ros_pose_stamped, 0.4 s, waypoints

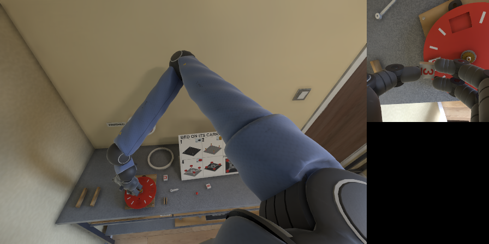R 584 56 85, 30 17 -94, -69 -64 -34, 17, tips 0 -22 159, 15 18 160, -15 18 160. Base. Camera 131 -46 838, 67 -38 -63, -49 -87 0
pose: {position: {x: 0.5844, y: 0.0564, z: 0.0848}, orientation: {x: -0.900, y: 0.398, z: -0.106, w: 0.141}}
gripper: {position: 0.0174}
thumb: {thumb_x: 0.0000, thumb_y: -0.0218, thumb_z: 0.1588}
index: {index_x: 0.0152, index_y: 0.0181, index_z: 0.1601}
middle: {middle_x: -0.0152, middle_y: 0.0181, middle_z: 0.1600}
base: {forward: 0.0000, left: 0.0000, turn_left: 0.000}

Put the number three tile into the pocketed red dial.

pose: {position: {x: 0.5664, y: 0.0174, z: 0.0891}, orientation: {x: -0.987, y: 0.079, z: -0.118, w: 0.073}}
gripper: {position: 0.0026}
thumb: {thumb_x: 0.0000, thumb_y: -0.0139, thumb_z: 0.1547}
index: {index_x: 0.0152, index_y: 0.0126, index_z: 0.1576}
middle: {middle_x: -0.0152, middle_y: 0.0126, middle_z: 0.1575}
